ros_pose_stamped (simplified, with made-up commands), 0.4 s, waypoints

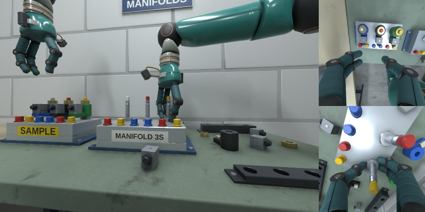R 501 15 75, 0 1 -100, 88 48 1, 25, tips 0 -21 145, 12 19 146, -12 24 146. L 462 397 217, 1 -1 -100, 0 -100 1, 44, tips 0 32 146, 12 -30 147, -12 -30 147. Base. Head 6 0. Camera 183 9 105, 99 10 0, 10 -99 0
right_pose: {position: {x: 0.5005, y: 0.0147, z: 0.0746}, orientation: {x: -0.512, y: -0.859, z: -0.006, w: 0.004}}
right_gripper: {position: 0.0255}
right_thumb: {thumb_x: 0.0000, thumb_y: -0.0212, thumb_z: 0.1449}
right_index: {index_x: 0.0115, index_y: 0.0190, index_z: 0.1464}
right_middle: {middle_x: -0.0115, middle_y: 0.0237, middle_z: 0.1463}
left_pose: {position: {x: 0.4625, y: 0.3975, z: 0.2175}, orientation: {x: 1.000, y: 0.000, z: 0.003, w: 0.003}}
left_gripper: {position: 0.0444}
left_thumb: {thumb_x: 0.0000, thumb_y: 0.0317, thumb_z: 0.1457}
left_index: {index_x: 0.0115, index_y: -0.0298, index_z: 0.1468}
left_middle: {middle_x: -0.0115, middle_y: -0.0298, middle_z: 0.1468}
base: {forward: 0.0000, left: 0.0000, turn_left: 0.000}
head: {pan: 0.103, tilt: 0.002}

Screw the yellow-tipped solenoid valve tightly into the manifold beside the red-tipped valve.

right_pose: {position: {x: 0.5017, y: 0.0126, z: 0.0744}, orientation: {x: -0.512, y: -0.859, z: -0.005, w: 0.003}}
right_gripper: {position: 0.0382}
right_thumb: {thumb_x: 0.0000, thumb_y: -0.0273, thumb_z: 0.1450}
right_index: {index_x: 0.0115, index_y: 0.0279, index_z: 0.1465}
right_middle: {middle_x: -0.0115, middle_y: 0.0265, middle_z: 0.1463}
left_pose: {position: {x: 0.4626, y: 0.3972, z: 0.2175}, orientation: {x: 1.000, y: 0.000, z: 0.003, w: 0.003}}
left_gripper: {position: 0.0448}
left_thumb: {thumb_x: 0.0000, thumb_y: 0.0320, thumb_z: 0.1460}
left_index: {index_x: 0.0115, index_y: -0.0302, index_z: 0.1469}
left_middle: {middle_x: -0.0115, middle_y: -0.0302, middle_z: 0.1469}
base: {forward: 0.0001, left: 0.0000, turn_left: 0.000}
head: {pan: 0.103, tilt: 0.000}
